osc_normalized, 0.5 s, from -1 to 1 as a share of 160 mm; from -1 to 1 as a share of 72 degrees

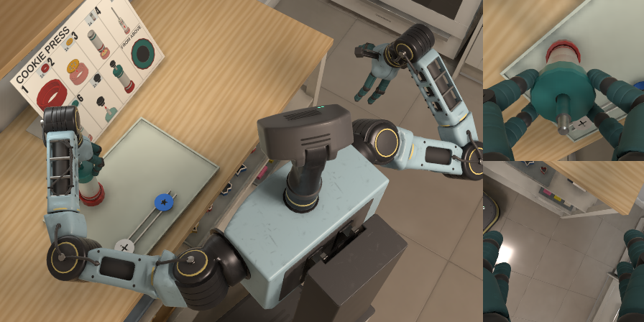R 252 -446 258, 41 1 -91, 66 -70 29, 112, tips 19 -66 131, 19 66 131, -19 66 131, -19 -66 131. L 545 235 156, 1 0 -100, -41 -91 0, 43, tips 20 29 130, 19 -30 131, -19 -30 131, -19 29 130. Base. Camera -287 457 1584, 36 -33 -87, -65 -76 1

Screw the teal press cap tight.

[-0.002, -0.001, 0.000, 0.000, 0.000, 0.000, -1.00, 0.000, 0.000, 0.000, 0.000, 0.000, 0.000, 0.000, 0.000, 0.000, 0.000, 0.000, 0.000, 0.001, 0.001, -0.007, -0.001, 0.002, -0.184, 0.50, 0.000, 0.000, 0.000, 0.000, 0.010, -0.007, 0.000, 0.004, -0.007, 0.000, -0.003, -0.008, 0.000, 0.000, 0.000]
